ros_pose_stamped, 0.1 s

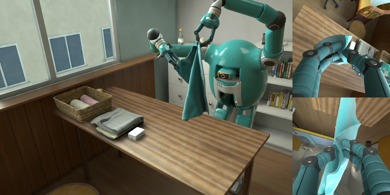R 581 -98 1184, 5 74 -67, -95 -18 -27, 0, tips 0 -10 147, 12 7 148, -12 7 147. L 579 37 1319, 55 -13 -82, 34 -87 36, 0, tips 0 9 145, 12 -7 147, -12 -7 147. Base. Camera 1623 623 1557, -67 -62 -40, -66 75 -6
right_pose: {position: {x: 0.5813, y: -0.0977, z: 1.1836}, orientation: {x: -0.736, y: 0.541, z: 0.218, w: 0.343}}
right_gripper: {position: 0.0000}
right_thumb: {thumb_x: 0.0000, thumb_y: -0.0100, thumb_z: 0.1466}
right_index: {index_x: 0.0115, index_y: 0.0071, index_z: 0.1479}
right_middle: {middle_x: -0.0115, middle_y: 0.0066, middle_z: 0.1471}
left_pose: {position: {x: 0.5789, y: 0.0373, z: 1.3192}, orientation: {x: 0.930, y: 0.219, z: 0.266, w: 0.130}}
left_gripper: {position: 0.0000}
left_thumb: {thumb_x: 0.0000, thumb_y: 0.0090, thumb_z: 0.1453}
left_index: {index_x: 0.0115, index_y: -0.0070, index_z: 0.1466}
left_middle: {middle_x: -0.0115, middle_y: -0.0073, middle_z: 0.1466}
base: {forward: 0.0000, left: 0.0000, turn_left: 0.000}

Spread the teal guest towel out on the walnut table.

right_pose: {position: {x: 0.5913, y: -0.1028, z: 1.1897}, orientation: {x: -0.734, y: 0.558, z: 0.161, w: 0.352}}
right_thumb: {thumb_x: 0.0000, thumb_y: 0.0071, thumb_z: 0.1388}
right_index: {index_x: 0.0115, index_y: -0.0069, index_z: 0.1413}
right_middle: {middle_x: -0.0115, middle_y: -0.0059, middle_z: 0.1420}
left_pose: {position: {x: 0.5894, y: 0.0425, z: 1.3116}, orientation: {x: 0.912, y: 0.262, z: 0.276, w: 0.154}}
left_thumb: {thumb_x: 0.0000, thumb_y: -0.0044, thumb_z: 0.1396}
left_index: {index_x: 0.0115, index_y: 0.0027, index_z: 0.1425}
left_middle: {middle_x: -0.0115, middle_y: 0.0027, middle_z: 0.1423}
base: {forward: 0.0000, left: 0.0001, turn_left: 0.000}
